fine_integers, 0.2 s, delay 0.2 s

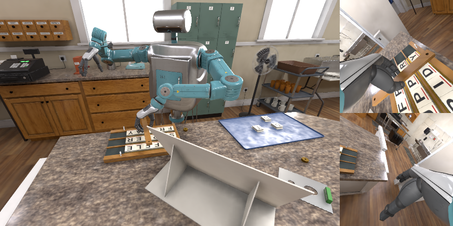R 421 -343 314, 0 0 -100, 100 0 0, 96, tips 15 -12 123, 21 106 124, 4 106 125. L 491 90 101, 0 0 -100, -71 71 0, 21, tips 16 -29 124, 21 -65 125, 5 -65 125. Base. Camera 985 529 542, -75 -45 -48, -51 86 -1
42114,-34270,31406,22196,22207,38,9600,1505,-1202,12308,2120,10563,12425,406,10632,12533,49135,9036,10093,11985,-29004,-12,2084,1622,-2919,12393,2134,-6470,12519,454,-6537,12478,0,0,0

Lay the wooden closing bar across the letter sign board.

42070,-34232,31426,22196,22210,31,9600,1500,-1198,12309,2123,10560,12426,403,10630,12534,49109,9080,10123,11991,-29006,-4,582,1774,-4534,11887,2091,-5370,12213,401,-6002,12288,6182,-6793,-573
